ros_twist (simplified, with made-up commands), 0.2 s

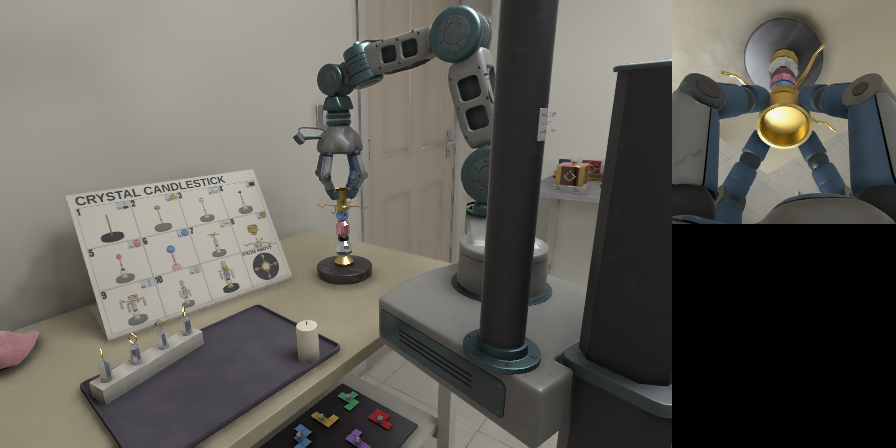R 503 24 223, 0 0 -100, 36 -93 0, 40, tips 0 -29 157, 30 0 157, 0 30 157, -29 0 157. Base. Camera -323 558 421, 82 -51 -28, -54 -84 -4

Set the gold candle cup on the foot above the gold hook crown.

twist: {linear: {x: -0.001, y: 0.002, z: -0.001}, angular: {x: 0.04, y: 0.02, z: -1.95}}
gripper: {position: 0.025}
thumb: {thumb_x: 0.000, thumb_y: 0.000, thumb_z: 0.000}
index: {index_x: 0.000, index_y: 0.000, index_z: 0.000}
middle: {middle_x: 0.000, middle_y: 0.000, middle_z: 0.000}
ring: {ring_x: 0.000, ring_y: 0.000, ring_z: 0.000}
cmd_vel: {linear: {x: 0.000, y: 0.000}, angular: {z: 0.00}}
